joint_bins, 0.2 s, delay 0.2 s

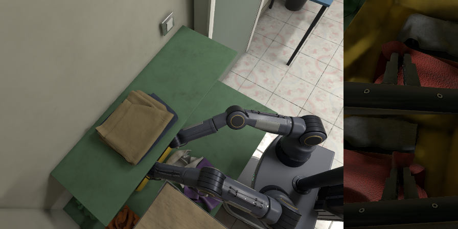R joints -19 89 27 33 98 -39 -130, 762 135 859, 70 14 -70, 20 -98 0, 7. L joints -5 65 -27 59 8 10 -3, 779 300 859, 70 12 -70, 17 -99 0, 8. Torso joints 501. Base. Camera 374 346 2070, 26 -31 -91, -88 -47 -10

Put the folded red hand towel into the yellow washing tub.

128 128 128 128 128 128 128 59 128 128 128 128 128 128 128 58 128 128 128 128
